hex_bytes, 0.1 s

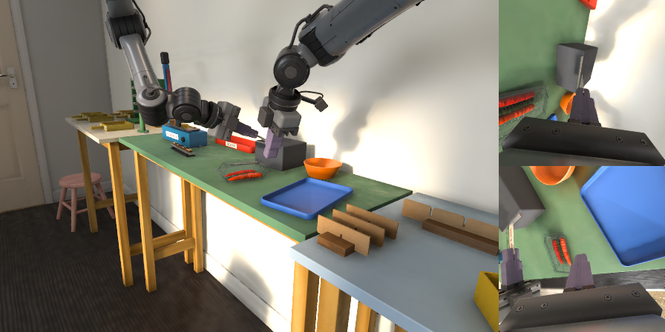R 53 178 741, -16 93 34, 38 38 -84, 0. L 9 163 900, 78 41 47, 33 -91 26, 0. Base. Camera 276, 0 28 96, 100 -1 0

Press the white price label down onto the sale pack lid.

807776844800800800FFF777761733800761846FE9800800800
